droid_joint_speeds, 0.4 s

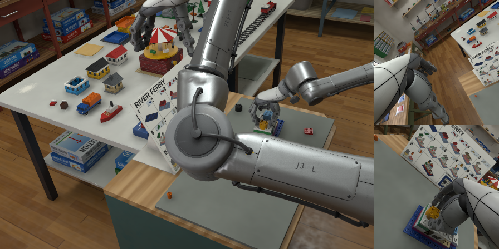R joints 5 65 -30 113 30 -49 46, 554 -441 115, 2 0 -100, 100 3 2, 33, tips 15 26 134, 26 76 135, 6 75 135, -11 45 64. L joints 88 25 -38 95 52 -116 67, 675 -5 599, 0 0 -100, -100 0 0, 104, tips 9 10 133, 25 -112 135, 6 -113 135, -11 -113 131. Torso joints 913. Base. Camera 293 661 957, 37 -71 -60, -90 -42 -6

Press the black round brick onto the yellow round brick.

[0.16, 0.13, 0.01, -0.16, 0.32, 0.07, -0.17, 0.60, -0.003, -0.010, 0.000, 0.000, 0.010, 0.000, 0.003, 0.012, 0.000, 0.000, -0.005, 0.011, 0.00, 0.00, 0.00, -0.01, 0.00, 0.01, 0.00, 0.00, 0.000, 0.000, 0.000, 0.000, 0.000, 0.000, 0.000, 0.000, 0.000, 0.000, 0.000, 0.000, 0.000, 0.000, 0.000, 0.000]
